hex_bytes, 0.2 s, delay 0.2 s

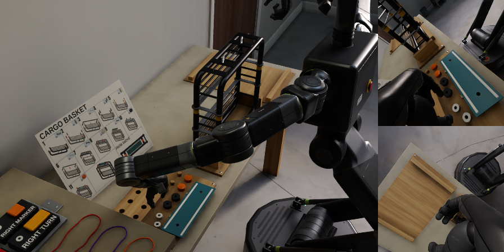R 348 788 1872, -70 61 37, 54 79 -29, 41, tips 15 19 124, 24 75 125, 6 75 125, -10 40 66, -21 39 60. L -97 1063 1026, 1 100 1, -56 1 -83, 22, tips 15 -22 124, 15 -72 126, 6 -44 74, -10 -40 66, -21 -39 60. Base. Camera 1180, 0 60 80, 100 0 0

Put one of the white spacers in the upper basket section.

8027FF8058008008008F580080080080080080080080080080080080080080080080581695081080284EC53800800800800800800800800800800800800800800800800800800
